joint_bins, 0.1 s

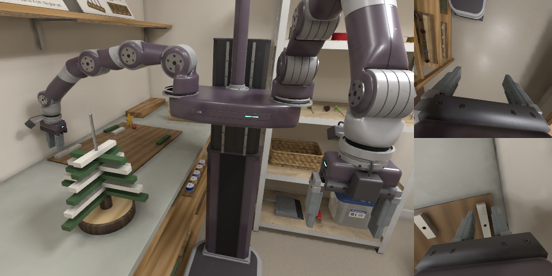R joints 89 84 5 40 -1 43 99, 72 -770 65, -1 -14 -99, -11 -98 14, 38. L joints 8 38 13 90 0 40 -8, 499 245 239, 0 0 -100, 0 100 0, 94. Torso joints 876. Base. Camera 867 81 531, -90 -19 -39, -22 98 2

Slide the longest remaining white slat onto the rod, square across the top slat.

128 131 127 126 128 128 128 102 128 128 128 128 128 128 128 255 128 128 128 128
